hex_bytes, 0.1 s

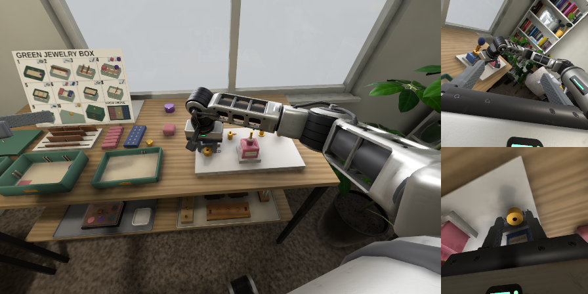R -46 445 422, 2 99 17, -100 0 9, 44. L -308 169 217, 92 7 39, 39 -42 -82, 110. Camera 1254, 0 72 69, 100 0 0

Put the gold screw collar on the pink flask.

80580182680080080099D800800800800800800000
